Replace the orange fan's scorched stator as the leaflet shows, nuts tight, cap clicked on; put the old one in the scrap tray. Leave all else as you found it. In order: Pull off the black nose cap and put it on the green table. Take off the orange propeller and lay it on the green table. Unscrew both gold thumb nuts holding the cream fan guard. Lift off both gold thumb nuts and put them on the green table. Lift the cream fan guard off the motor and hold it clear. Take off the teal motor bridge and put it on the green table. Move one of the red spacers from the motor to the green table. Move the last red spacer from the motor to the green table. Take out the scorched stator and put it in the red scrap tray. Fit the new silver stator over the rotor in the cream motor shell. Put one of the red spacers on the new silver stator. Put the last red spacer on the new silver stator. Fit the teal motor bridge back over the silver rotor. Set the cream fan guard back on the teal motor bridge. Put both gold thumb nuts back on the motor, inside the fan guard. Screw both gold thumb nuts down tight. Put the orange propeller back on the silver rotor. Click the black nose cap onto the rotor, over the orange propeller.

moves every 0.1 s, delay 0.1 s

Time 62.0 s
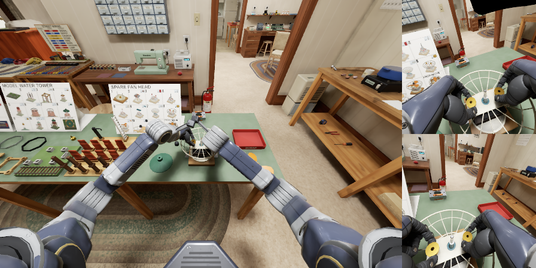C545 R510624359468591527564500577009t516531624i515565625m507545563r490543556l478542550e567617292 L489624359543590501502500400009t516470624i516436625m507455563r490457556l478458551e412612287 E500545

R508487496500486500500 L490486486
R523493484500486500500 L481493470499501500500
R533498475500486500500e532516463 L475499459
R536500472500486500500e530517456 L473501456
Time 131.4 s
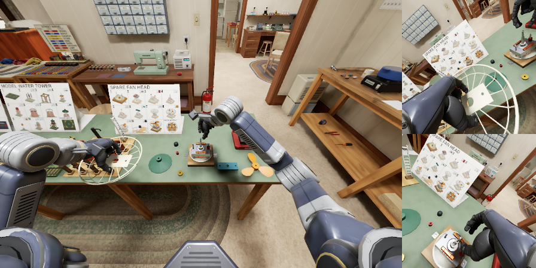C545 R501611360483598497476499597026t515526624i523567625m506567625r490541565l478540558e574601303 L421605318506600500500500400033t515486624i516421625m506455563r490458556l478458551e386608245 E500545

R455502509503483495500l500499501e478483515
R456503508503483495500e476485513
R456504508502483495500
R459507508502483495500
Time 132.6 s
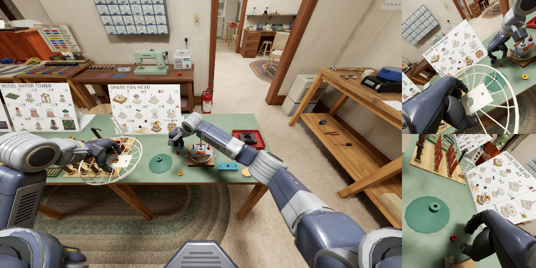C545 R469638365503600504422500562026t515526624i523567625m506568625r490540566l479539560e552599308 L421605318506600500500500400033t515486624i516421625m506455563r490458556l478458551e386608245 E500545

hold
hold
R495510497
R491519492
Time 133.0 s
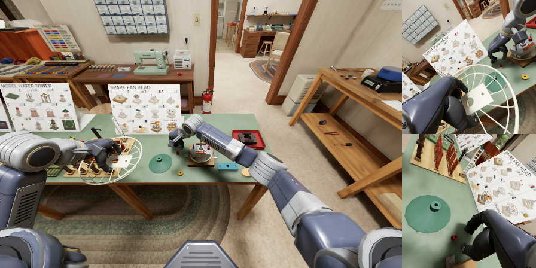C545 R469639365503600504422499562026t515526624i523567625m506568625r490540566l479539560e553600308 L421605318506600500500500400033t515486624i516421625m506455563r490458556l478458551e386608245 E500545

R493520493500500499500
R496516497
R498514500
R499513501
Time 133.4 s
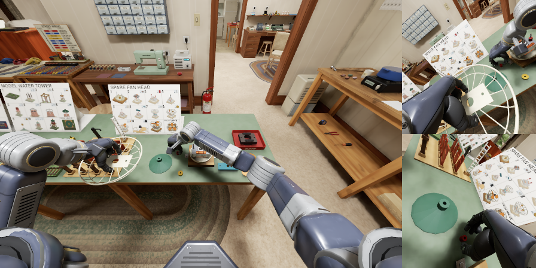C545 R466647362503600505422500562026t515526624i523567625m506568625r490540566l479539560e551603306 L421605318506600500500500400033t515486624i516421625m506455563r490458556l478458551e386608245 E500545

R499509502
hold
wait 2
R499501501t500504500i500496500m500495500
hold
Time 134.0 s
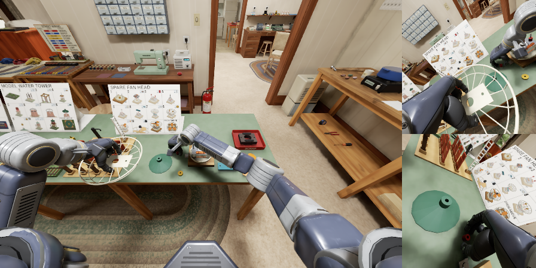C545 R466649362503600504422500562026t515526624i523567625m506568625r490540566l479539560e551604305 L421605318506600500500500400033t515486624i516421625m506455563r490458556l478458551e386608245 E500545

Rt500504500i500496500m500495500
Rt500503500i500496500m500495500
Rt500503500i500496500m500495500
Rt500503500i500496500m500495500
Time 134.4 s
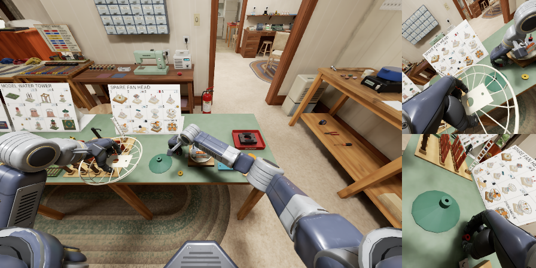C545 R466649362503600504422500562017t515530624i523563625m506562625r490540566l479539560e551604305 L421605318506600500500500400033t515486624i516421625m506455563r490458556l478458551e386608245 E500545

Rt500504500i500496500m500495500
Ri500496500m500494500
Rt499499500i500496500m500500499
Ri500495500
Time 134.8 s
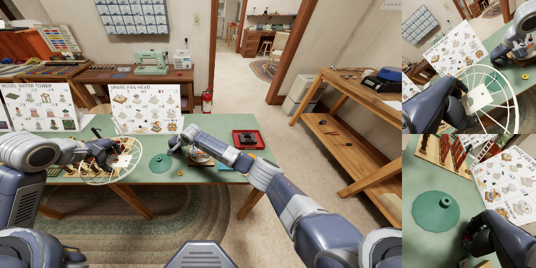C545 R466649362503600504422500562009t516533625i523557625m507556626r490540566l479539560e551604305 L421605318506600500500500400033t515486624i516421625m506455563r490458556l478458551e386608245 E500545

Ri500495500m500501499
Rt500506499i500499499m500497499
Rt501511497i499498498m500494498r500501498l500501498
Ri499499499r500500497l501500497
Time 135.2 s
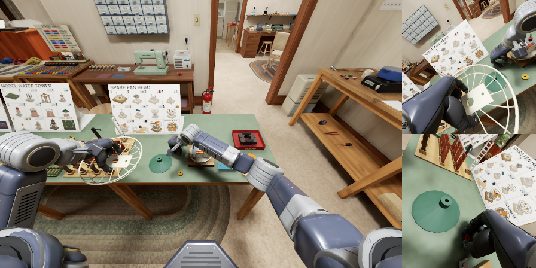C545 R466649362503600504422500562008t515532624i524554626m507556625r490540566l479539560e551604305 L421605318506600500500500400033t515486624i516421625m506455563r490458556l478458551e386608245 E500545

R499494501t501510497i499497498m499495498r500500497l501501497
R499481501i499495498m499494498r500500497l501501497
R499470502r500500497e506488508
R499465501499501500500r500500497l500500498e506485509
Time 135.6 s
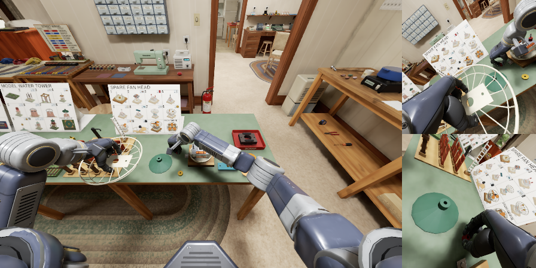C545 R466645362503600505422500562006t515534624i523555625m506556625r490540562l479540556e551603306 L421605318506600500500500400033t515486624i516421625m506455563r490458556l478458551e386608245 E500545

R500462501i499496499r500500497l500500498e505484509
R503458501
R513463499r500501498l500501498
R527475496
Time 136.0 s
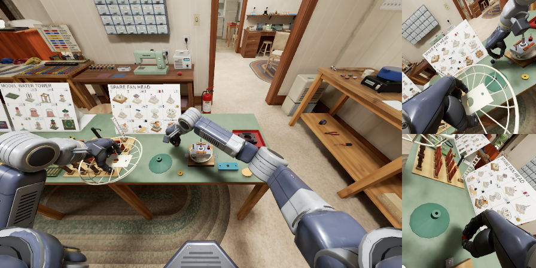C545 R467630362503600504422500563006t515534624i523555625m506555625r490540559l479540553e552595310 L421605318506600500500500400033t515486624i516421625m506455563r490458556l478458551e386608245 E500545

R539485495
R546491494t501512497i499495498m500494497r500501499l500501499e541508489
R538499495t501513496i499494497m500493496e535508488
R520509498500499499500r499501499
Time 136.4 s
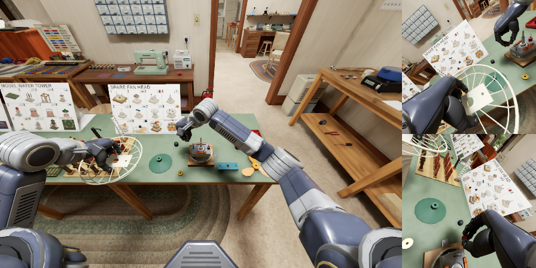C545 R483618359503600504423499563006t515534624i523555625m506555625r490541557l478541552e565596308 L421605318506600500500500400033t515486624i516421625m506455563r490458556l478458551e386608245 E500545

R506512500t501511496i499495498m499494497r499501499
R500507501t500509497i499496499m499495498
Rr500501499
hold
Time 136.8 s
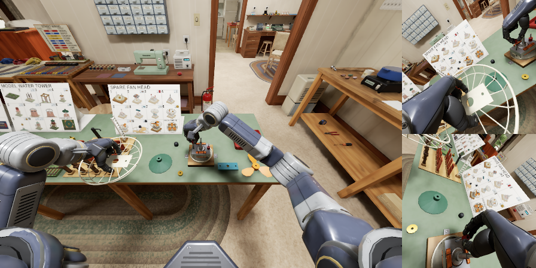C545 R489621359503600505422500563006t516534624i524555625m506555625r490542556l478542551e570599306 L421605318506600500501500400033t515486624i516421625m506455563r490458556l478458551e386608245 E500545

hold
R499505501
R498508501
R498508501
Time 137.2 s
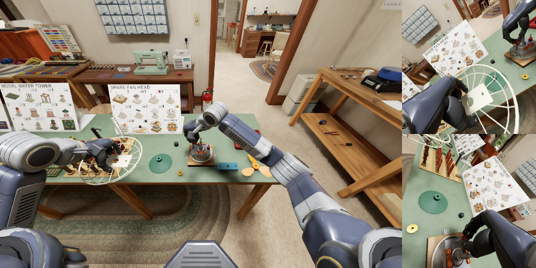C545 R489622358504600504422500563006t516534624i524555625m506555625r490543556l478542551e570599306 L421605318506600500500500400033t515486624i516421625m506455563r490458556l478458551e386608245 E500545

R499507501
R499506501
R499506501
hold
